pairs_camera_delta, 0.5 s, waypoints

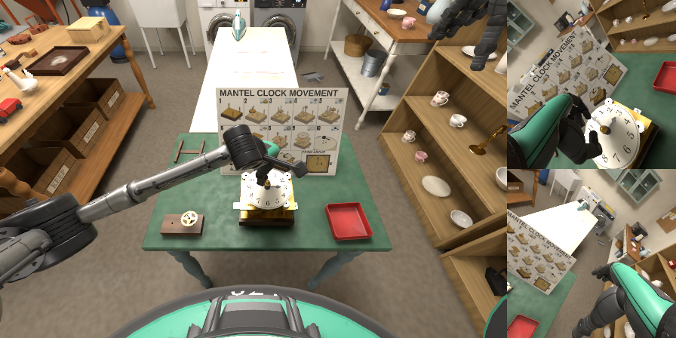R 339 -206 353, 0 62 78, 0 -78 62, 96, tips 15 -12 123, 21 106 124, 4 106 125, -13 107 122, -28 104 102. L 36 15 572, -1 62 79, -42 71 -56, 12, tips 17 -27 106, 18 -66 107, 6 -44 73, -10 -40 66, -21 -39 59. Base. Head 0 52. Camera 1489, 0 -62 -78

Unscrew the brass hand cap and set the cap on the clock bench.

R: position x=+0 y=+0 z=+0 rotation rx=+0.0 ry=+0.1 rz=+0.0 | L: position x=+1 y=+13 z=+15 rotation rx=+0.1 ry=-0.1 rz=-0.8 grip=+1 thumb thumb_x=+0 thumb_y=+1 thumb_z=+1 index index_x=-1 index_y=-2 index_z=+1 middle middle_x=+0 middle_y=+0 middle_z=+1 ring ring_x=+0 ring_y=+0 ring_z=+0 little little_x=+0 little_y=+0 little_z=+0 | base forward=+0 left=+0 turn_left=+0.0 | head pan=-0.1 tilt=-0.1
